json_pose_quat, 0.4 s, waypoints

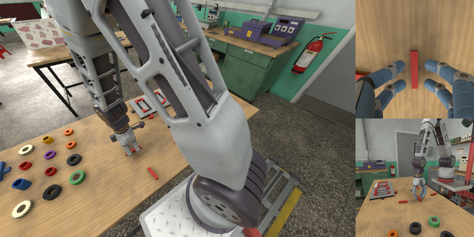R 646 140 34, -1 0 -100, -100 3 1, 31, tips 18 -23 147, 18 24 147, -18 24 147, -18 -24 147. Base. Head -36 47. Camera 270 143 574, 55 -40 -74, -59 -81 0
{"arm": {"position": [0.646, 0.140, 0.034], "rotation": [0.004, 0.697, -0.717, -0.001], "gripper": 0.031, "thumb": [0.018, -0.023, 0.147], "index": [0.018, 0.024, 0.147], "middle": [-0.018, 0.024, 0.147], "ring": [-0.018, -0.024, 0.147]}, "base": [0.000, 0.000, 0.000], "head": [-0.629, 0.826]}

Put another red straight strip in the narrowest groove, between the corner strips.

{"arm": {"position": [0.646, 0.141, 0.020], "gripper": 0.016, "thumb": [0.018, -0.015, 0.147], "index": [0.018, 0.016, 0.147], "middle": [-0.018, 0.015, 0.147], "ring": [-0.018, -0.016, 0.146]}, "head": [-0.627, 0.826]}
